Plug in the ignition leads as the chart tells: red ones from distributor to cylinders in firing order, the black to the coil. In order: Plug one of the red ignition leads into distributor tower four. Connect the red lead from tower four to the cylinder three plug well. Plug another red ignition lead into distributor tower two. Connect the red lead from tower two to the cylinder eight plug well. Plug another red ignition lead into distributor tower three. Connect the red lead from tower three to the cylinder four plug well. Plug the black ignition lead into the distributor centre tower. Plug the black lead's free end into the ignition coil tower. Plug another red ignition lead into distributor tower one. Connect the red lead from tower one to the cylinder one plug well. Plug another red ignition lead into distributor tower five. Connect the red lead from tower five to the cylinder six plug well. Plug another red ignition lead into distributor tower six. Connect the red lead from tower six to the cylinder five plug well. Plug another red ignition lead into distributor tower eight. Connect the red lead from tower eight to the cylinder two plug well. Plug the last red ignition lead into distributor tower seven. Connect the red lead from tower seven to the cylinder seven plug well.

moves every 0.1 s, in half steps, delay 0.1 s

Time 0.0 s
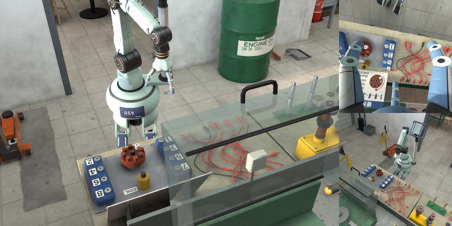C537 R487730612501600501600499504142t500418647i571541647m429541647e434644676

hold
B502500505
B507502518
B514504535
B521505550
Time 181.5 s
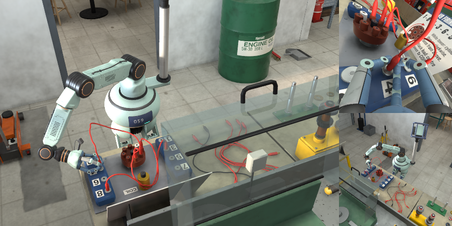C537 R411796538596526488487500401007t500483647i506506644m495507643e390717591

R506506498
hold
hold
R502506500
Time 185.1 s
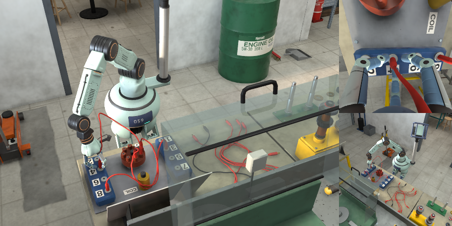C537 R411795539520598498487500401032t500476647i520512646m479512646e424675600

R502498500501500522500
R502500500501500518500
R502500500503500512500
R502500500502500506500
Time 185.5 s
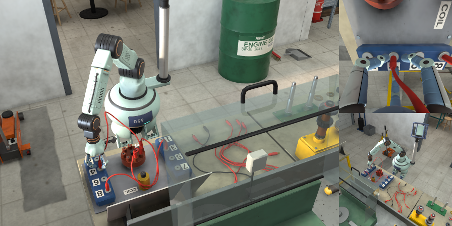C537 R411795539503600499487499401032t500476647i520512646m479512646e429673600

hold
hold
hold
hold
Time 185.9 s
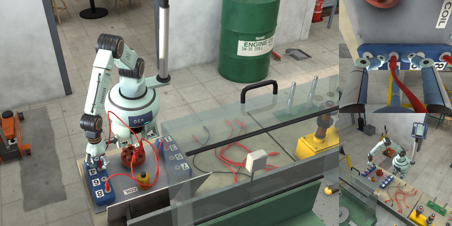C537 R412795539501600500487500401032t500476647i520512646m479512646e430673600

hold
hold
R500500502
hold
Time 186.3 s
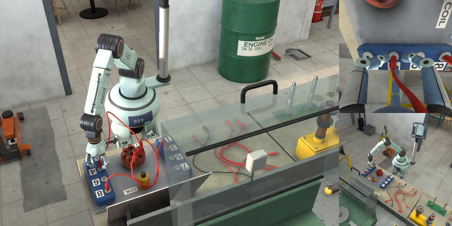C537 R412795539501600500487500401032t500476647i520512646m479512646e430673600

hold
hold
R496500502t500505500i492495500m509495500
R492500504
R494500504t500505500i496498500m504498500
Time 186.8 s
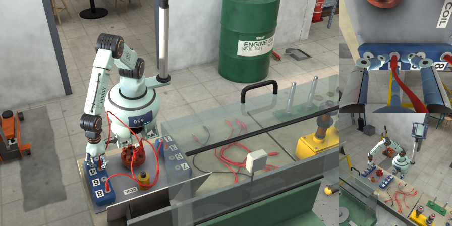C537 R411795540501600500487500401026t500478647i518510647m482510647e430673600

Rt500505500i496498500m504498500
Rt500505500i499500500m502499500
Rt500503499i495497498m505497498
Rt500508495i488493493m512493493
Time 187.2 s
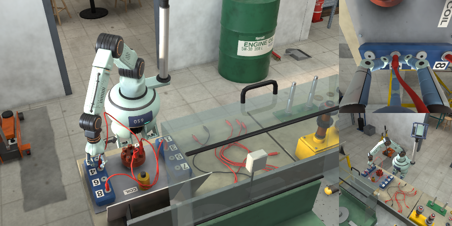C537 R411795540501600500487500401015t500484647i514508647m487507647e430672601

Rt500507496i489493494m510494494
Rt500505497i492495496m506497497
Rt500507496i489493493m508496495
R498500500t500511495i485491491m513493493
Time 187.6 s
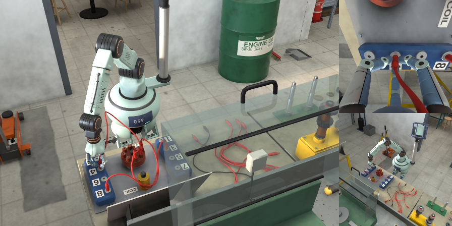C537 R411795540501600500487500401011t500484646i512507646m490505645e430673601

Rt500511494i484490490m513493491
Rt500512494i483490490m514492491
hold
Rm513493492
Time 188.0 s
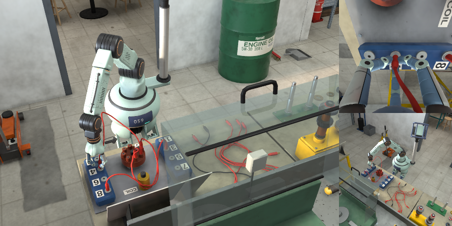C537 R410795540501600500487500401010t500485645i512507645m491505644e430673600

R500500500502500500500i484490490
R498500498506500496500
R498502498506500494500
R498508498504500498500
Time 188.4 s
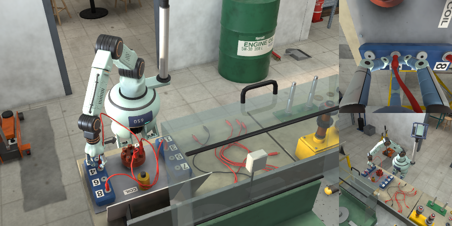C537 R410795540503600502487503401010t500485645i512507646m491505644e429673600

R498514500t500513494i483489489m514492491
R500520500t500515492i481488487m516491489
R500524500t500517491i478486485m519490487
R500530500t500519489i476486483m521488484
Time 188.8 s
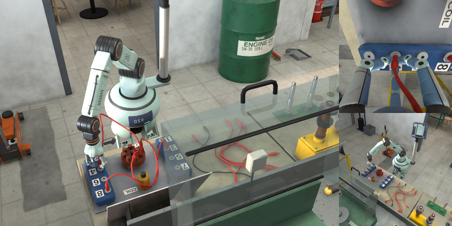C537 R410796540503600503487504401009t500485645i512506645m492504644e428675599

R500534500t500520489i474486482m523488483
R500532500t500521488i473485480m524487482
R500532502t500522487i471484478m526486480
Rt500523486i470483477m526485478
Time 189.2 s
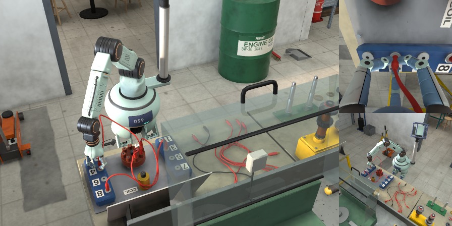C537 R410797540503600503487503401008t500485644i511507644m492504643e428676598

Rt500524486i470482476m527485478
Rt500525485i469482474m528484476
Rt500525484i468481473m529484475
hold
Rt500526484
Ri467481472m530483474
Rt500526483m530483473
R500524502500500502500t500515492i480488487m518490487
R502514502496500504500t500501499i498498499m502499499
R502508502494500506500t500498500i501501500m499501500
R502506502t500496500i503502500m497502500
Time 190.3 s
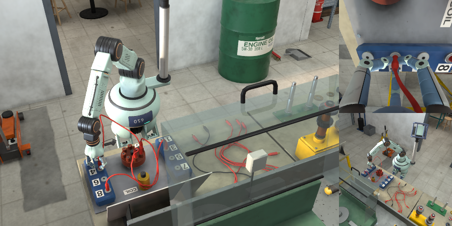C537 R410797540502600501487502401010t500485644i512507644m491504643e429675598

R500504502t500496500i503502500m497502500
R500504502
R500500502t500501500
R500494500t500499501i503502501m495503501
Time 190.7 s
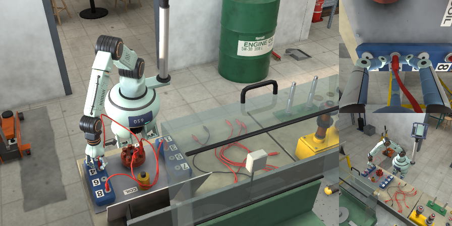C537 R410797540500600500487500401018t500481644i515509645m488507643e429674599

R500484500500500502500t500497501i504502501m493504502
R500468500500500506500t500496502i504502502
R498452498503500516500i503502501m495503502
R490438494505500528500t500498501i502501501
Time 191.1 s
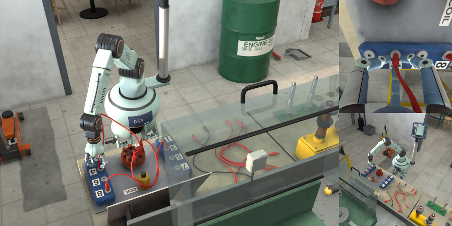C537 R410793540498600500487500401026t500478645i518511646m482510645e430672601

R482438491506500538500
R473454487506500544500i501500500
R465470484506500546500
R459476482506500548500
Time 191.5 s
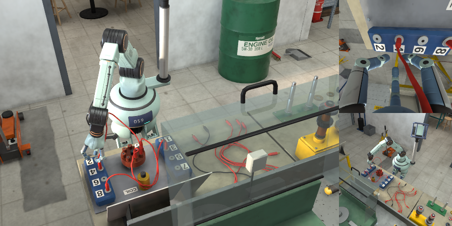C537 R405781539473596504487500401030t500477646i520512646m480511646e436669604

R449472480504500544500
R437464477504500536500
R435452479503500524500
R441436483500500508500
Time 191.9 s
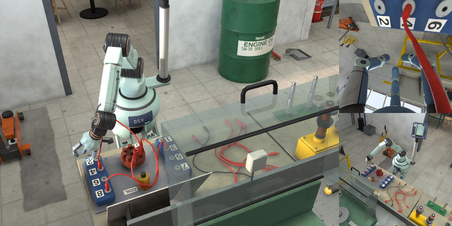C537 R393774534445583507487500401031t500477646i520512646m480511646e438672600

R453428488500500494500
R468426493499500484500
R478434495497500482500
R486450497497500486500
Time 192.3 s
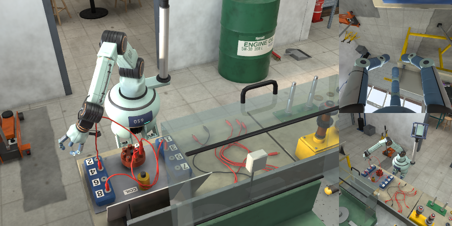C537 R383759531447584507487500401031t500477646i520512646m480511646e434669603

R492468498500500490500
R496486498
hold
hold
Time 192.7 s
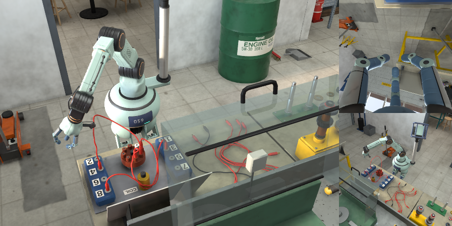C537 R381751531454588506487500401031t500477646i520512646m480511646e432667606

hold
hold
hold
hold
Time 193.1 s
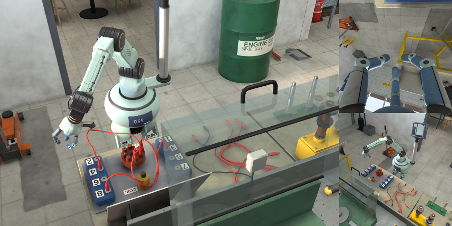C537 R381751531453588506487500401031t500477646i520512646m480511646e432667606

hold
hold
hold
hold
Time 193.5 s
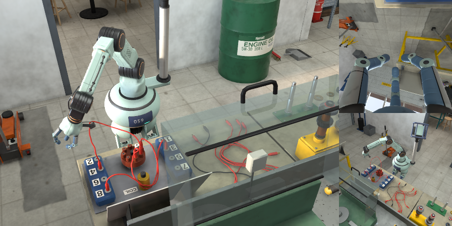C537 R381751531453588506487500401031t500477646i520512646m480511646e432667606

hold
hold
hold
hold
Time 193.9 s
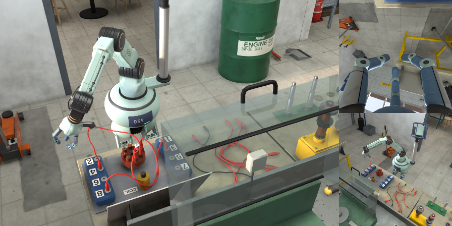C537 R381751531453588506487500401031t500477646i520512646m480511646e432667606

hold
hold
hold
R517500515498498492500t500497500i502501500m498502500
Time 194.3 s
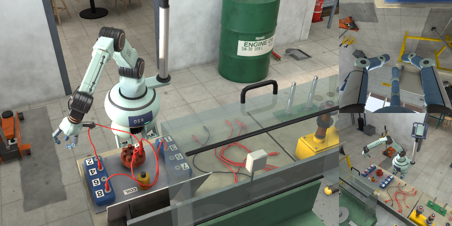C537 R381751531453588506487500401031t500477646i520512646m480511646e432667606

R536500532497496484500
R555498554497494478500
R571498565499494472500
R577502568499492468500
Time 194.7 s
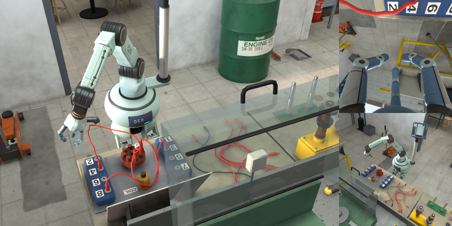C537 R388751537462593503490499401035t500474646i522513646m478513646e434661613

R579508568499492470500
R577514568499492474500
R577518568501492476500
R577524568501492478500
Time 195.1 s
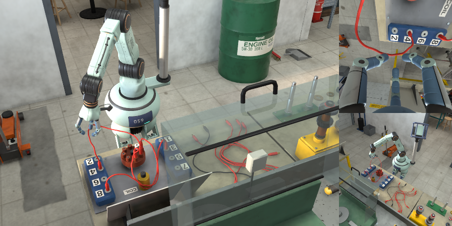C537 R406753552482598500496499400036t500474646i522513646m478513646e438653627

R577530566501492482500
R571530559501492486500
R561528553501494488500
R546522540502494490500
